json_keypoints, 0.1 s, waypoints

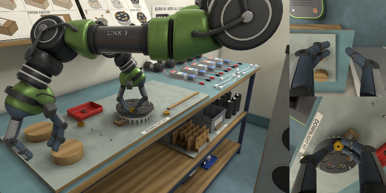R 391 44 78, 4 1 -100, 75 66 4, 15, tips 0 -17 145, 12 16 146, -12 15 146. L 313 413 134, 0 0 -100, 8 100 0, 36, tips 0 27 146, 12 -26 147, -12 -26 146. Base. Camera -129 582 425, 60 -70 -38, -76 -65 0
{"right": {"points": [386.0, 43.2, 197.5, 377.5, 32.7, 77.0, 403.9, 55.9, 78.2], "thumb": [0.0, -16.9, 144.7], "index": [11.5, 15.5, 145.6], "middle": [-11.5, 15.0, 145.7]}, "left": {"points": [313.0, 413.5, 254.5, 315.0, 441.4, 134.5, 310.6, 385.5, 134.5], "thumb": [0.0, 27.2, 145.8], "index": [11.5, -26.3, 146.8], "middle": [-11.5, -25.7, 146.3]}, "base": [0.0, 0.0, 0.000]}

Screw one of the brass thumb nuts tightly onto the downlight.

{"right": {"points": [385.8, 45.8, 197.0, 379.1, 45.5, 76.7, 399.2, 46.1, 77.3], "thumb": [0.0, -6.4, 140.5], "index": [11.5, 8.4, 143.4], "middle": [-11.5, 8.3, 143.5]}, "left": {"points": [312.6, 413.4, 254.6, 314.6, 441.4, 134.6, 310.2, 385.5, 134.6], "thumb": [0.0, 27.1, 145.8], "index": [11.5, -24.9, 145.3], "middle": [-11.5, -25.8, 146.2]}, "base": [0.2, 0.2, 0.000]}
